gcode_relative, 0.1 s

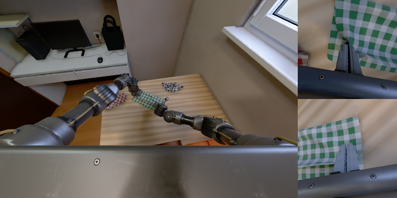R 545 -101 41, 63 -10 -77, -35 -92 -16, 2. L 635 108 42, 14 -6 -99, -44 -90 -1, 2. Base. Head 0 58. Camera 119 0 815, 53 0 -85, 0 -100 0

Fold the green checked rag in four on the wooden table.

T1 G91 G1 X-4.0 Y1.9 Z-3.0 A0.0 B0.0 C0.0 S3.9
T2 G91 G1 X-3.9 Y0.9 Z-2.9 A0.5 B0.5 C0.0 S4.0
